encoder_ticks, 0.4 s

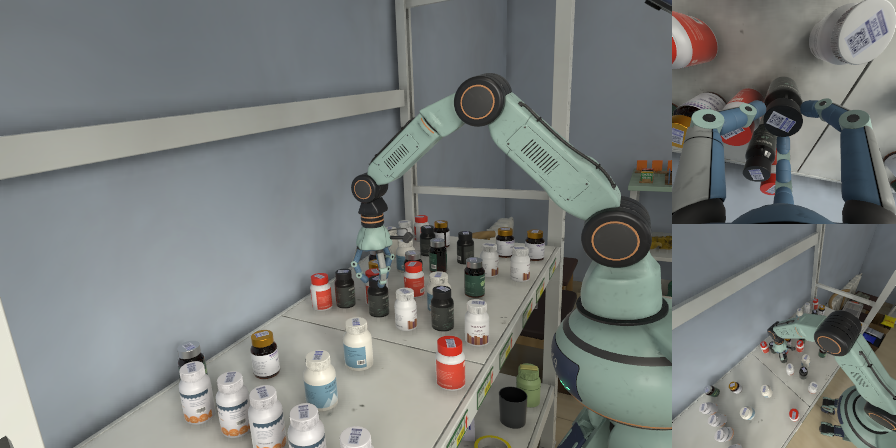R joints 26 31 93 4 50 -77, 472 -230 102, -1 0 -100, 65 76 0, 45, tips 0 -32 145, 27 15 146, -26 14 145. Torso joints 291. Base. Camera 429 973 601, 11 -96 -27, -99 -9 -8
2339,2405,3109,2090,2612,1168,45,0,-32,145,27,15,146,-26,14,145,291,0,0,2048

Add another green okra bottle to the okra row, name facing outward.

2317,2398,3036,2088,2670,1195,61,0,-39,146,34,20,147,-34,18,146,291,0,0,2048
